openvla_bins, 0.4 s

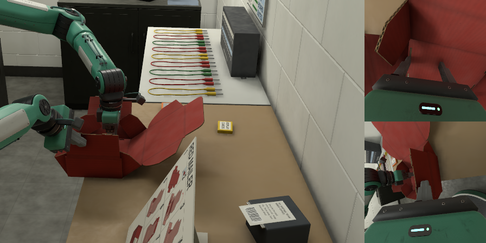R -272 55 1328, 39 38 84, -3 92 -40, 0. L -222 66 1578, -3 90 44, 2 44 -90, 75. Base. Camera 773, 4 -90 -44

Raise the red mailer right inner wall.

136 121 88 114 118 137 35 128 128 128 128 128 128 174 128 128 128
